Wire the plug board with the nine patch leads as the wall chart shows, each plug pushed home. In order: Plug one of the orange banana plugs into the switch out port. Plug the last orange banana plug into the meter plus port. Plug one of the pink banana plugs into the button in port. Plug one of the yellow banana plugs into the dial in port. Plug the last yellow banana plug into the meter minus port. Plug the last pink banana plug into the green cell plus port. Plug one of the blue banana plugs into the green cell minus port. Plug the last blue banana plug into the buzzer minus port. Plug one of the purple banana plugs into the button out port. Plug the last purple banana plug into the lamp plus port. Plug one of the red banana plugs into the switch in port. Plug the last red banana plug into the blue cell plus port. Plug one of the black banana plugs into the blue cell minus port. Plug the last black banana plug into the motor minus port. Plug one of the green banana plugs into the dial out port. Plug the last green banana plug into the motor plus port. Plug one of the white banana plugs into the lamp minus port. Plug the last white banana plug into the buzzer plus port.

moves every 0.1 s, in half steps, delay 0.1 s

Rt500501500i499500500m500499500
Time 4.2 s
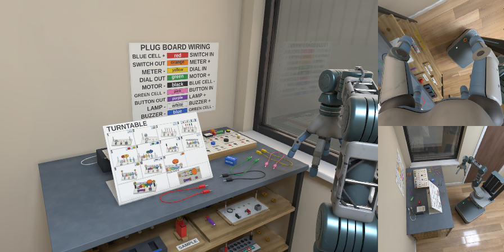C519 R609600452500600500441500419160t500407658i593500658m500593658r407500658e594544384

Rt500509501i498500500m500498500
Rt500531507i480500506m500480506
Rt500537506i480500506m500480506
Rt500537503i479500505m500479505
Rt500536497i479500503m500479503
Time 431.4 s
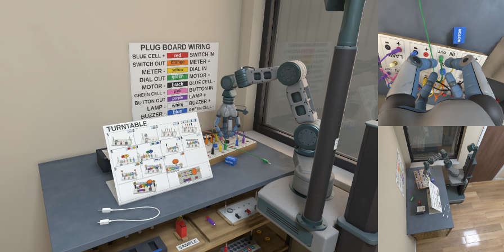C519 R550621575499600500401499489033t500475658i525500658m500527658r475500658e607540533

R500428500
R500454500
R500480500
R500492500
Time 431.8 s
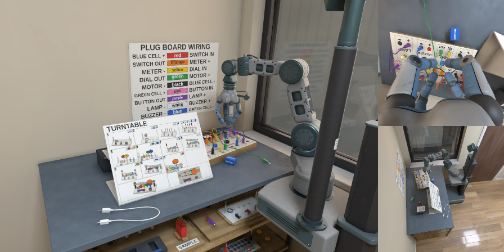C519 R550605575500600500401500489031t500475658i525500658m500525658r475500658e608538531

hold
hold
R519504493495500493500e506508504
R542506487489500487500e511506507
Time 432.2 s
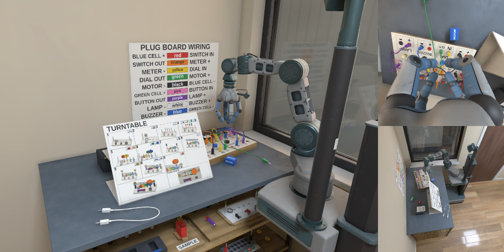C519 R550604575500600500401500489031t500475658i525500658m500525658r475500658e607538531

R569508479482502479500
R586512473475502473500
R597524469470500464500
R600536466468500458500
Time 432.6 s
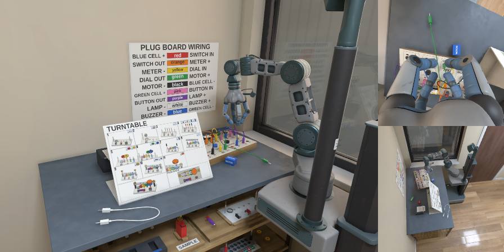C519 R563606570514598488401513489031t500475658i525500658m500525658r475500658e610539532

R599552467467500456500
R592566465468500458500
R580580467467500461500
R570588470469500467500
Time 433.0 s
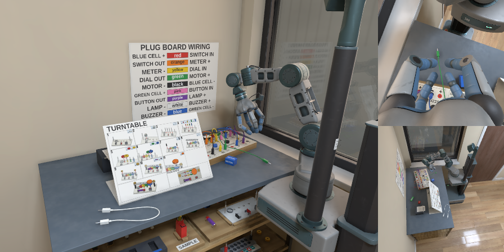C519 R584616563541585467409538484031t500475658i525500658m500525658r475500658e610544539

R549592478476500475500
R527588486486500484500
R512570491493500492500
R503548497
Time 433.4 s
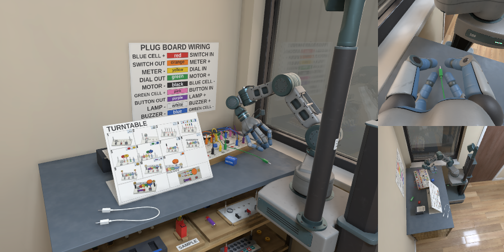C519 R596634558557568454418552476031t500475658i525500658m500525658r475500658e607557548

R500524500500500500500
R500508500
hold
hold
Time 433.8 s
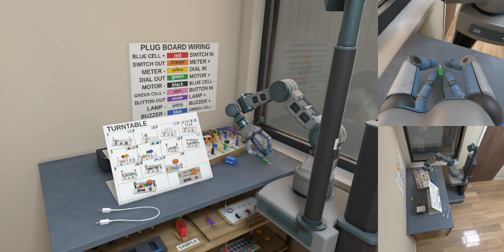C519 R596641557558567453419552475031t500475658i525500658m500525658r475500658e606562550

R502516499500492500500
R503532497502486499500
R503536497502490499500
R501528497500496500500
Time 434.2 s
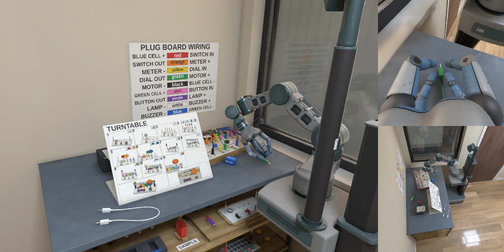C519 R597644557560567456420553471031t500475658i525500658m500525658r475500658e607567549

R500516500
R500506500
hold
hold
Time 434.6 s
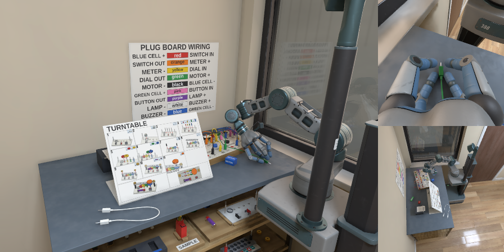C519 R597648557561567457421553470030t500475658i525500658m500524657r476500657e606571549

Rt500507500i493500500m500489499r511500498
Rm500488498r513500497
Rr511500497
hold
hold
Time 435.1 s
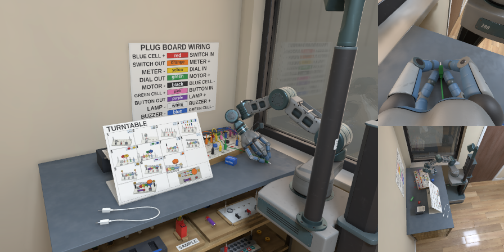C519 R597648557561567457421553470018t500482658i519500658m500519658r482500657e606571549

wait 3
Rr506501498
hold
hold
Rm500483492r517500492
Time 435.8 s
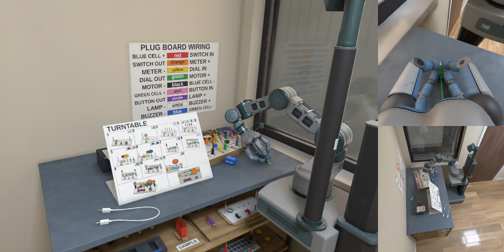C519 R597648557561567457421553470018t500482658i518500658m500519658r481500658e606571549

Rm500482491r518500491
Rr517500491
hold
hold
hold
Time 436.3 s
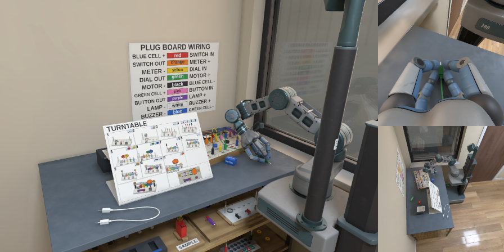C519 R597648557561567457421553470017t500482658i518500658m500518658r483500657e606571549

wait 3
R498476501
R492446503501500502500
R483416506505500507500
R471396508509500514500
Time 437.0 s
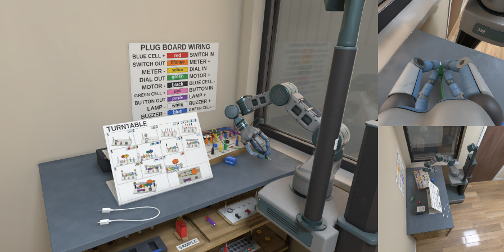C519 R596640557560568458420552470017t500482658i518500658m500518658r483500657e606566549

R458384509517500524500
R448380508524500532500
R441382506526500535500
R436386504526500537500e528448437
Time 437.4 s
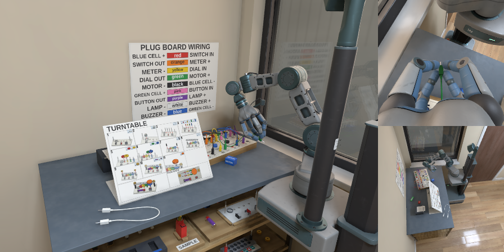C519 R586616559545583468411539477017t500482658i518500658m500518658r483500657e610546540

R420404495533500545500
R408430482540500553500
R397470469542500557500
R395508463540500558500
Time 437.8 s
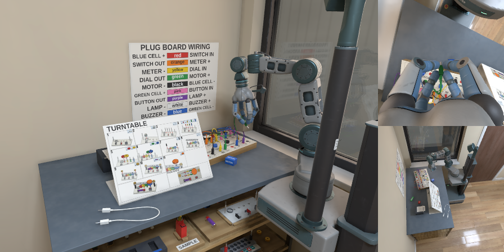C519 R567599558513599492402511483017t500482658i518500658m500518658r483500657e618537526

R400540464536500553500
R402562465530500549500
R413578472523500541500
R429584479517500530500
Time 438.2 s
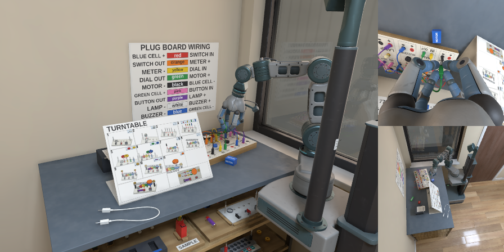C519 R545608551477596516404480482017t500482658i518500658m500518658r483500657e627535517

R440582492509498520500
R444576505505498513500
R454566514503500508500e445502518
R464556517
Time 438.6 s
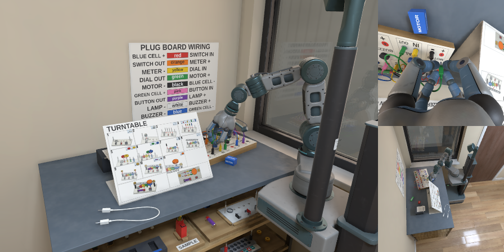C519 R532624551465591523407469479017t500482658i518500658m500518658r483500657e620536518

R476550515
R488544509
R499528503
R500512500
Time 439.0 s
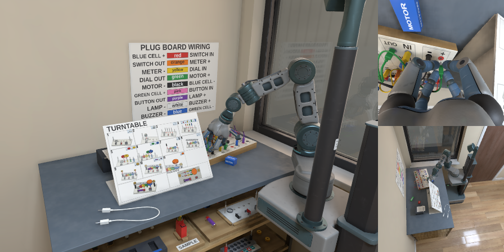C519 R528633553464590523407469479017t500482658i518500658m500518658r483500657e610537521

hold
hold
R498502501497500499500
R498504501
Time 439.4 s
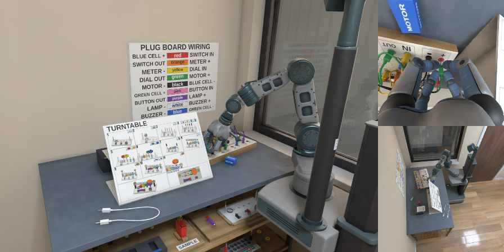C519 R528634554464590523407468479017t500482658i518500658m500518658r483500657e610537521

R501506502
R500508500
R500508500
R500508500
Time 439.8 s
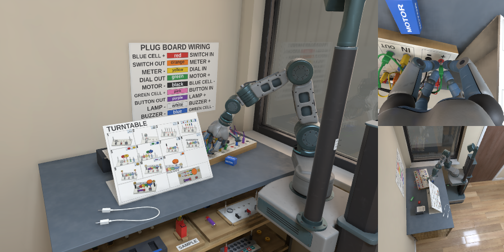C519 R528636554464591522407469479017t500482658i518500658m500518658r483500657e609537521

R502508499
R502510499
hold
hold
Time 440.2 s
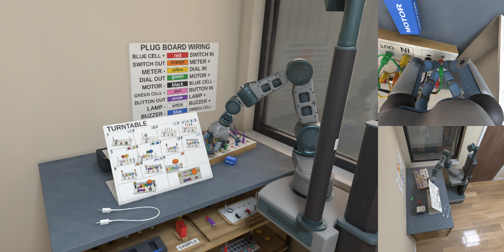C519 R528636554464591522407468479017t500482658i518500658m500518658r483500657e609537521

hold
hold
R498508501
R500512500
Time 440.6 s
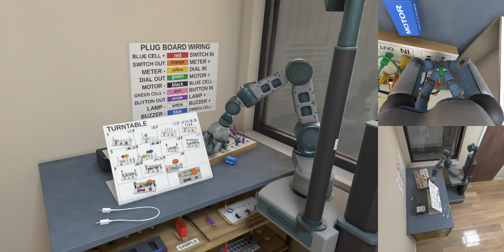C519 R528637554464591522407468479017t500482658i518500658m500518658r483500657e608537522

R500514500
R501514502
hold
hold
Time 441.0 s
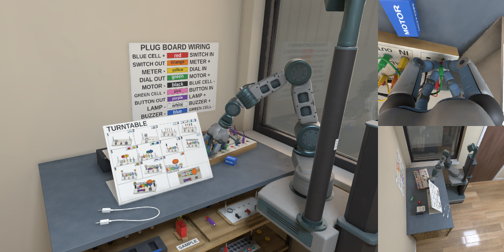C519 R528638554464591522407468479017t500482658i518500658m500518658r483500657e607538522

R501508502499490498500
R499508504499486498500
R497508503499506498500
R496508499499526498500
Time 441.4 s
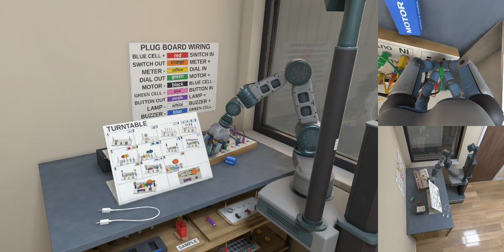C519 R528638554463591520409468475017t500482658i518500658m500518658r483500657e608538522

R497508499499516498500
R499508503499494498500
R501508504
R499508503499494498500
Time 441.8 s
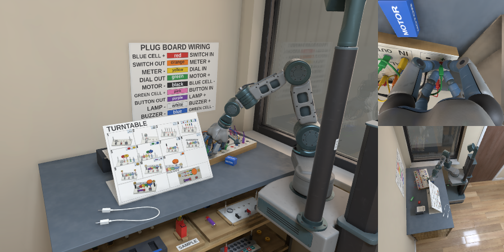C519 R527638554465591523407469480017t500482658i518500658m500518657r483500657e607538522

R499508503
hold
Rt500494500i505500500m500505500r493500501
Rt500493500i507500500m500508500r490500501
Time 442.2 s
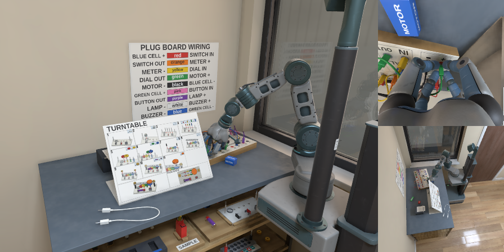C519 R527638554464591522407469479017t500482658i518500658m500518657r483500657e607538522

Rm500509500r489500501
R499502503497502499500m500507500r492500501
R498498501495506498500m500501500r495500500
R496494501489512493500t500499500
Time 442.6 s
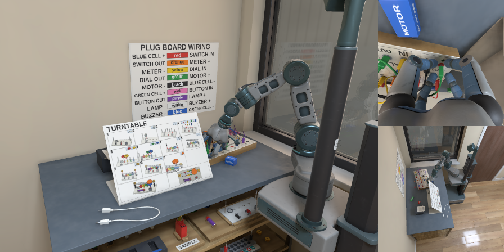C519 R527639554466591521407469480032t500476658i525500658m500527657r473500658e606538522

R495492504485520488500
R493490505479528482500m500498500r499500500
R491490505475534479500m500499500r500500501
R492492507474538475500r501500501
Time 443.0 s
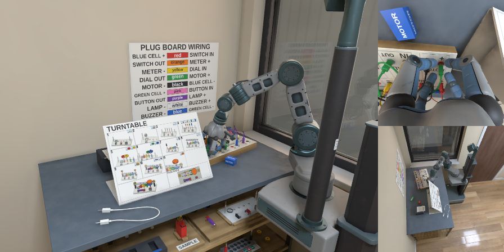C519 R527637554478596514403478499031t500475658i525500658m500525657r472500657e602539524

R492494507476538475500
R493498505481532477500r501500500
R495500504487526481500
R497500503494514489500
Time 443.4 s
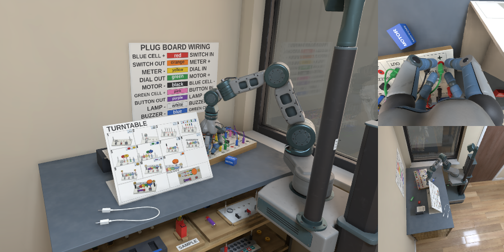C519 R526636555497600502404496526031t500475658i525500658m500525657r475500658e590542529

hold
R500500500500500500500
hold
Rt500506500i494500500m500495500r505500500
hold
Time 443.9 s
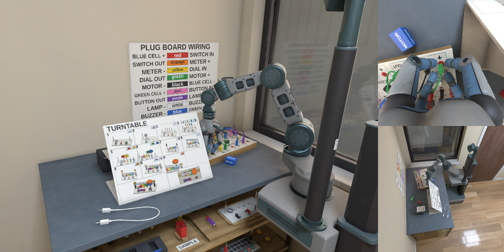C519 R525636555500600501405500530031t500475658i525500658m500525657r475500657e587543530

Rt500506500i494500500m500495500r505500500
Rt500506500i494500500m500495500r505500500
Rt500506500i494500500m500495500r505500500
Rt500506500i494500500m500495500r505500500
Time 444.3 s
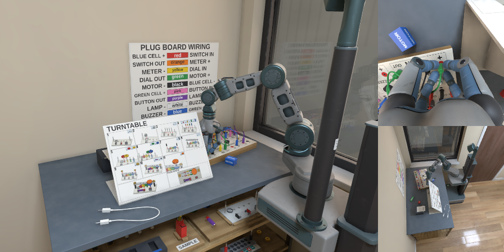C519 R525636555500600501405500530018t500482658i518500658m500519657r481500657e587543530

Rt500506499i494500499m500495500r505500500
Rt500502499i498500499m500499500r501500500
R500502500t500514492i480500488m500481489r519500489
Rt500525484i464500474m500464475r535500475
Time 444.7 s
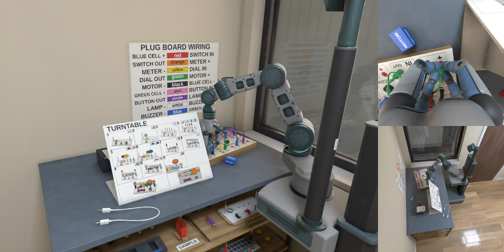C519 R525636555500600501405500530011t500487658i514500658m500516658r484500658e587543530

Rt500532476i454500460m500455461r544500462
Rt500531477i456500461m500456462
Rm500457463
Ri457500462
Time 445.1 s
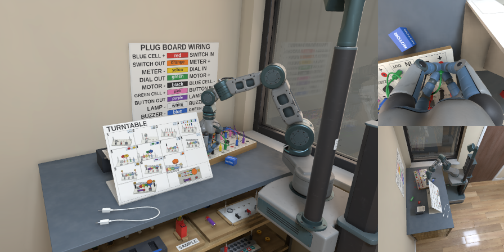C519 R525637555500600501405500530005t500489656i511500657m500514657r487500656e587543530

hold
hold
R500500500
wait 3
R502504499
R503508497
R503510497
R502514499
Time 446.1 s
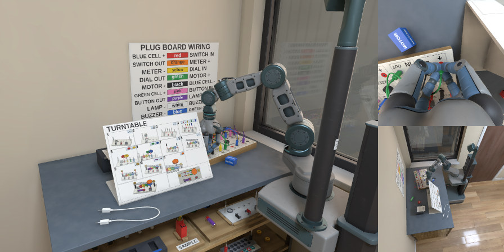C519 R526637555499600501405499530005t500489656i511500657m500513657r487500656e587543530

R502518499
R502520499
R502522499
R502524499
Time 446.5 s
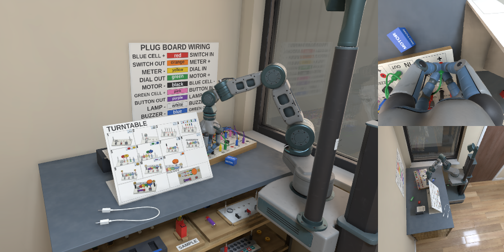C519 R526638555499600501405499530005t500489656i511500657m500513657r487500656e587543530

R502520499
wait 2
R502514499t500526481i461500467m500461468r538500469
R502510499t500511491i479500484m500478484r521500485
R502508499t500493499i503500498m500502498r497500498
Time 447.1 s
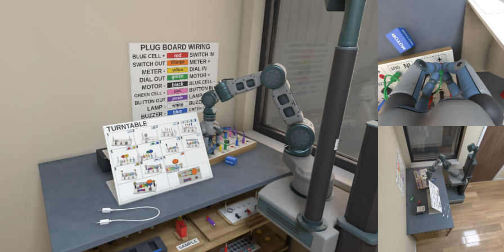C519 R525638555499600501405499530005t500489656i511500657m500513657r487500656e587543530

R502506499t500487501i513500501m500511501r488500501
R502502499t500485503i515500502m500513502r487500502
Rt500490502i513500502m500512502r487500503
R501498502t500497501i505500501m500504501r491500502
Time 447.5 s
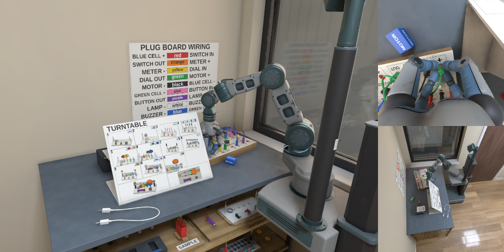C519 R526639555500600501405499530024t500478657i521500657m500521657r479500656e587543530

R501498502i501500500r493500501
R501496502t500501500i498500500r495500501
R501494502t500501500m500499500r497500501
R501488502i499500500
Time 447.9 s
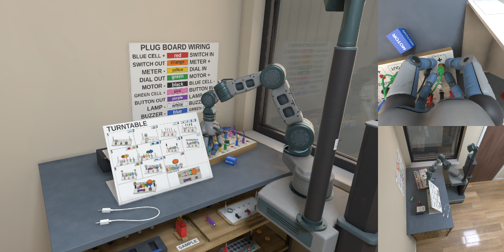C519 R526639555500600501405500530032t500475658i526500658m500526658r472500658e587543530

R501478502r499500501
R501456502r500500501
R500434500r501500500
R500408500r502500500
